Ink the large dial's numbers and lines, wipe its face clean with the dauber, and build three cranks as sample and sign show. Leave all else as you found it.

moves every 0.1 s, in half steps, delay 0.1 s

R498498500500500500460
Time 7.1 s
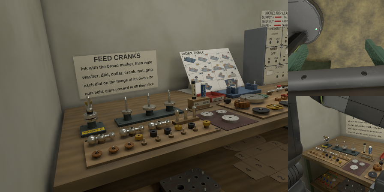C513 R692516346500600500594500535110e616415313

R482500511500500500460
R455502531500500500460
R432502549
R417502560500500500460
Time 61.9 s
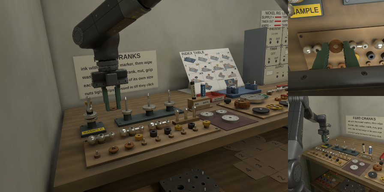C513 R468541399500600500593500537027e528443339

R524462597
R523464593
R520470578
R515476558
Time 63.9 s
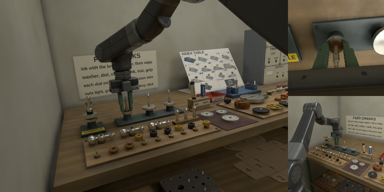C513 R475553427500600500593500537026e526459358

hold
hold
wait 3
R502496498
R502478498
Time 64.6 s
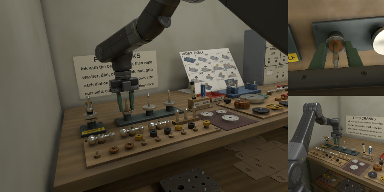C513 R475553427500600500593500537036e526459358

R502452498
R502428500
R503422493
R501440461
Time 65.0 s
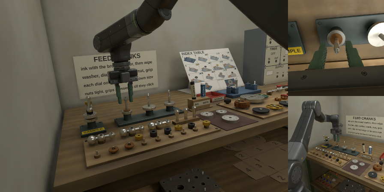C513 R475542427500600500593500537036e527456356

R498468423
R494496401
R495516395
R495528395
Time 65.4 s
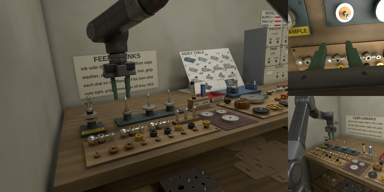C513 R474538410500600500593500537036e530446346

R497532395
R497532393
R495532393
R495532395
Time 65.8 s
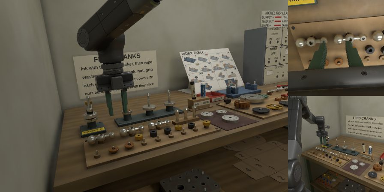C513 R472545387500600501593500537036e530438334

R496532399
R496524413
R498518433
R501510463
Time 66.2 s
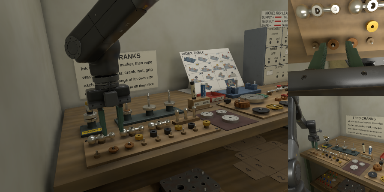C513 R471551367500600501593500537036e529435324

R502502487
hold
hold
R502518500
R502538500
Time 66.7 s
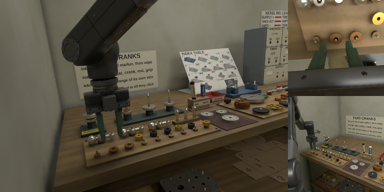C513 R471552364500600500593500537036e529435322

R502544500
R502534500
R502520500
hold
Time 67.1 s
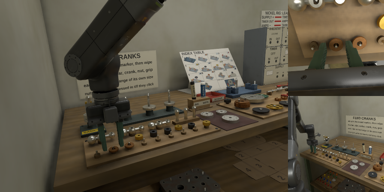C513 R471560364500600500593500537036e525438324

R502500498
R504498497500500500482
hold
R502498500
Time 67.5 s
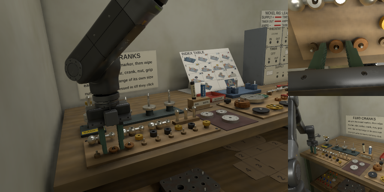C513 R471562364500600500593500537036e524439324

hold
hold
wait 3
R502484500
R505470505
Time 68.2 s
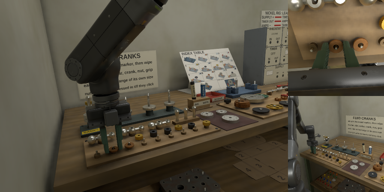C513 R471562364501600500593500537027e524439324

R513456528
R523452557
R530456578
R534462587
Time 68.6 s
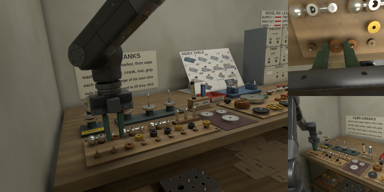C513 R473554371500600500593500537027e529436326

R536466589
R537468591
R537468591
R537468591
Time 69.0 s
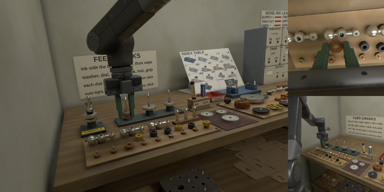C513 R480546390500600500593500537027e534436335

R534466589
R534466589
R536468589
R537468591
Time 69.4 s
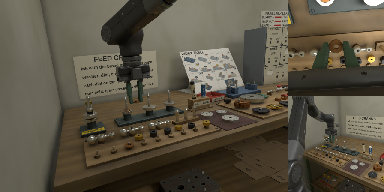C513 R488539410500600500593500537027e537439344

R537466591
R534468587
R529474572
R522480553
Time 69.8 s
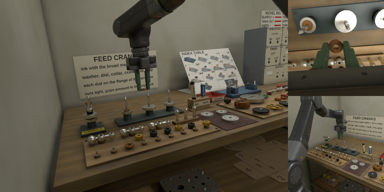C513 R495532430500600500593500537027e540444355

R513488528
hold
hold
hold
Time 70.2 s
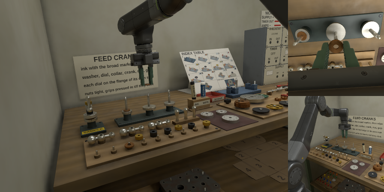C513 R498530438500600500593500537027e541447359

R503528493
R506558489
R504560491
R503544495
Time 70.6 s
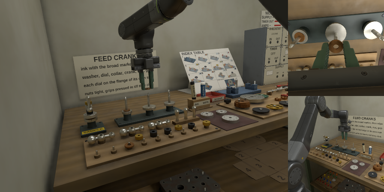C513 R498536437501600500593499537027e540448359

R502542498
R502548498
R502550498
R502542500
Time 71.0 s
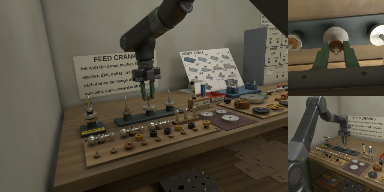C513 R498547436501600500593499537027e538451361

R502524500
hold
hold
R502500498500500500510
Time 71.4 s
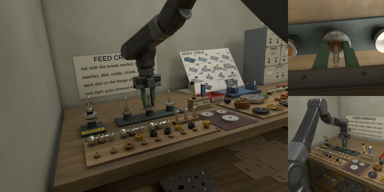C513 R498553436500600500593500537027e537453363

hold
hold
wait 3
R502496500
R502476500
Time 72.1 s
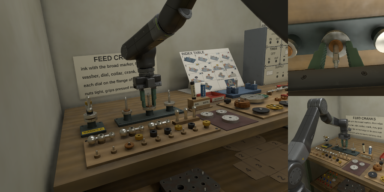C513 R498553436500600500593500537036e537453363

R502452498
R502430498
R501424494
R494440465
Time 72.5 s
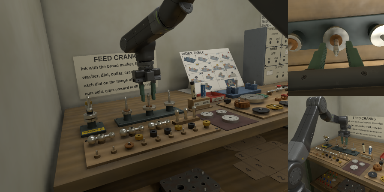C513 R498544436500600500593500537037e539450361

R484466432
R479492408
R478510402
R478522402
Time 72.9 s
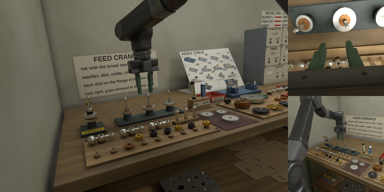C513 R495536424500600500593500537037e540441351

R479526404
R478528402
R478528402
R478526402
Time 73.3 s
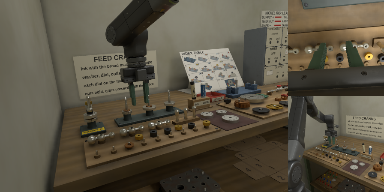C513 R490542403501600500593499537037e539435340

R479526404
R479526404
R481526406
R484522422
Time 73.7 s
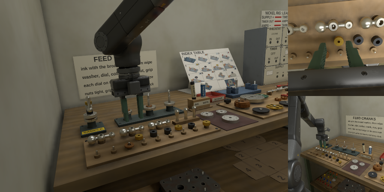C513 R485548382501600500593499537037e536432330

R489516441
R494508469
hold
R502498500
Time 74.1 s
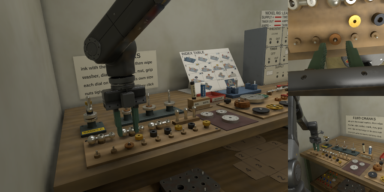C513 R482552369501600500593499537037e534432324

hold
R502502498
R502518498
R502536498
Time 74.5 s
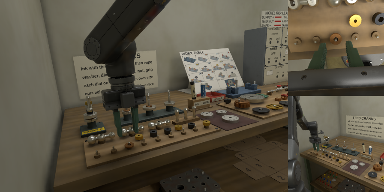C513 R482552369500600500593500537037e534432324

R502540500
R504534499
R504520499
hold
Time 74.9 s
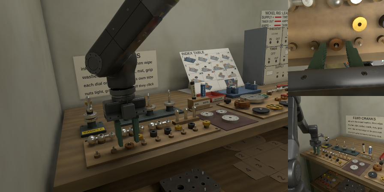C513 R482560369501600500593499537037e530435326

R502500500
R502500500500500502482
hold
hold
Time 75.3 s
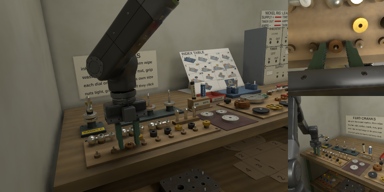C513 R482562369500600500593500537037e530436327

hold
hold
hold
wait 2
R502484500
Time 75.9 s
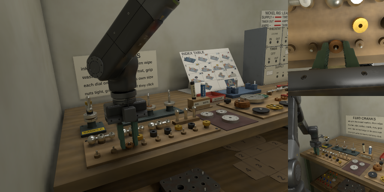C513 R482562369500600500593500537027e530436327

R505468503
R520456531
R534452563
R546456583
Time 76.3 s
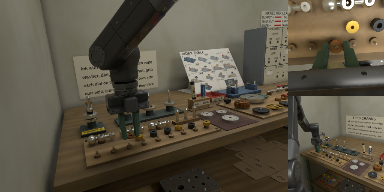C513 R484555373500600500593500537027e533433327

R549462593
R550466597
R550468597
R552468594
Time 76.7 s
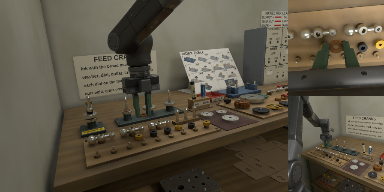C513 R494547394500600500593501537027e540432335

R552468594
R552468594
R552468596
R550468597
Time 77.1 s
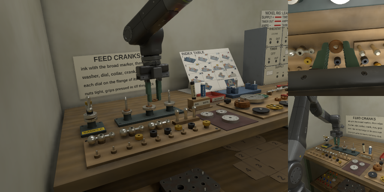C513 R505540415500600500593500537027e545434345

R550468595
R550468595
R549468593
R543472580
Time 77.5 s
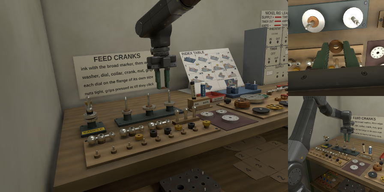C513 R516533436500600500593500537027e549439356

R533480559
R518488531
hold
hold
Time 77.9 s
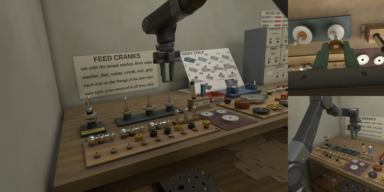C513 R521530447500600500593500537027e552444363

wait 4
R500498498
hold
hold
hold
R503530493
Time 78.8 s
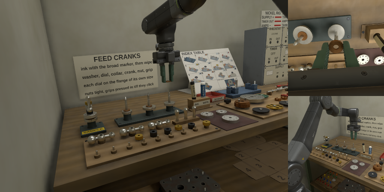C513 R521530447500600500593500537027e552444363

R506558489
R504560491
R501544496
R502542498
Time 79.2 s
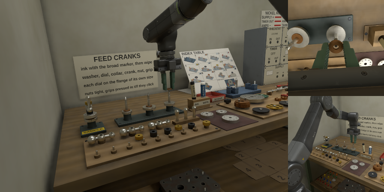C513 R522539446500600500593500537027e551446365

R502548498
R502550498
R502544498
R502524498
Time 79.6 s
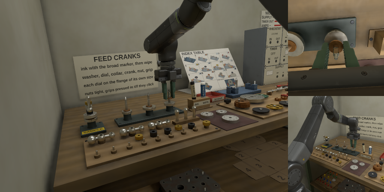C513 R522550445500600500593500537027e549449367

hold
hold
R500500498500500500510
hold
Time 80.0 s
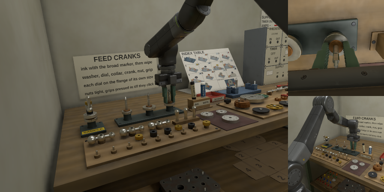C513 R522553445500600500593500537027e549450368

hold
hold
R502496500
R502478500
R502454500
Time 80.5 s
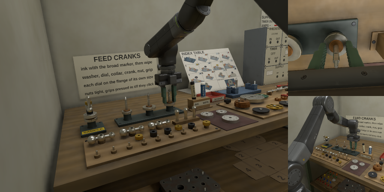C513 R522553445500600500593500537037e549451368

R502430498
R506422497500500500515
R532440486
R563466476
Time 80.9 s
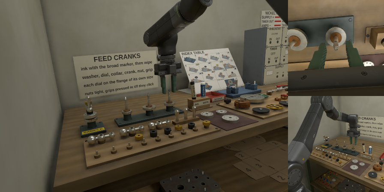C513 R522540445500600500593500537037e551446364

R584492471
R590512467
R592526467
R590530467
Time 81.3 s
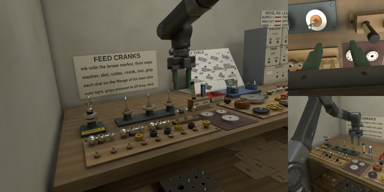C513 R538538440500600500593500537052e560437359

R586534468
R586536468
R586538468
R582538469
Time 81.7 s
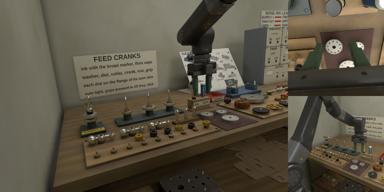C513 R557545433500600500593500537052e568433358

R566534474
R547526481
R525514489
hold
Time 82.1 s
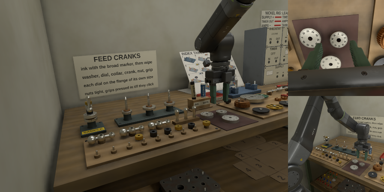C513 R572553428499600500593500537052e574432358

R500500498
hold
R500504498
R500526498
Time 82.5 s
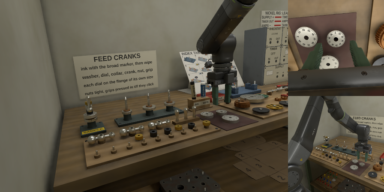C513 R573554427500600500593500537052e574433359

R500550498
R500552498
R500534498
R502514498
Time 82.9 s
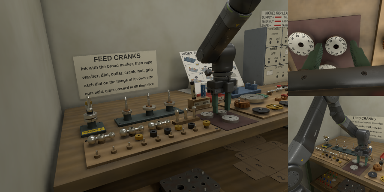C513 R572563428500600500593500537052e573436363

R502504498
R500500498
hold
hold
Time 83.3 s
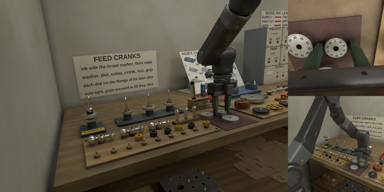C513 R572564427500600500593500537052e573437365

hold
R502498498500500500480
hold
hold
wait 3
